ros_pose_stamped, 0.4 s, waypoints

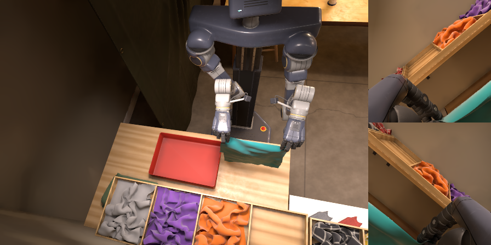R 449 -40 407, 37 4 -93, 92 11 37, 0, tips 14 38 124, 24 47 125, 6 49 125, -10 43 56, -22 42 51. L 447 206 407, 37 -4 -93, -92 9 -37, 0, tips 17 -36 124, 24 -47 125, 6 -45 124, -10 -43 56, -22 -42 51. Base. Camera 860 39 1436, -40 -24 -88, -22 96 -16
right_pose: {position: {x: 0.4490, y: -0.0403, z: 0.4068}, orientation: {x: 0.654, y: 0.733, z: 0.141, w: 0.128}}
right_gripper: {position: 0.0000}
right_thumb: {thumb_x: 0.0138, thumb_y: 0.0381, thumb_z: 0.1242}
right_index: {index_x: 0.0242, index_y: 0.0473, index_z: 0.1248}
right_middle: {middle_x: 0.0059, middle_y: 0.0491, middle_z: 0.1249}
right_ring: {ring_x: -0.0099, ring_y: 0.0428, ring_z: 0.0559}
right_little: {little_x: -0.0218, little_y: 0.0420, little_z: 0.0509}
left_pose: {position: {x: 0.4466, y: 0.2055, z: 0.4074}, orientation: {x: -0.658, y: 0.729, z: -0.142, w: 0.127}}
left_gripper: {position: 0.0000}
left_thumb: {thumb_x: 0.0167, thumb_y: -0.0361, thumb_z: 0.1239}
left_index: {index_x: 0.0242, index_y: -0.0474, index_z: 0.1248}
left_middle: {middle_x: 0.0060, middle_y: -0.0448, middle_z: 0.1245}
left_ring: {ring_x: -0.0101, ring_y: -0.0434, ring_z: 0.0557}
left_little: {little_x: -0.0218, little_y: -0.0421, little_z: 0.0509}
base: {forward: 0.0000, left: 0.0000, turn_left: 0.000}

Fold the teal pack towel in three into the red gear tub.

right_pose: {position: {x: 0.4489, y: -0.0404, z: 0.4069}, orientation: {x: 0.654, y: 0.733, z: 0.141, w: 0.128}}
right_thumb: {thumb_x: 0.0212, thumb_y: 0.0807, thumb_z: 0.0983}
right_index: {index_x: 0.0157, index_y: 0.0267, index_z: 0.1129}
right_middle: {middle_x: 0.0040, middle_y: 0.0296, middle_z: 0.1112}
right_ring: {ring_x: -0.0103, ring_y: 0.0423, ring_z: 0.0560}
right_little: {little_x: -0.0213, little_y: 0.0417, little_z: 0.0511}
left_pose: {position: {x: 0.4464, y: 0.2055, z: 0.4076}, orientation: {x: -0.658, y: 0.729, z: -0.142, w: 0.127}}
left_gripper: {position: 0.0005}
left_thumb: {thumb_x: 0.0212, thumb_y: -0.0779, thumb_z: 0.0999}
left_index: {index_x: 0.0162, index_y: -0.0272, index_z: 0.1138}
left_middle: {middle_x: 0.0029, middle_y: -0.0268, middle_z: 0.1118}
left_ring: {ring_x: -0.0100, ring_y: -0.0430, ring_z: 0.0556}
left_little: {little_x: -0.0214, little_y: -0.0421, little_z: 0.0509}
base: {forward: 0.0000, left: 0.0002, turn_left: 0.000}
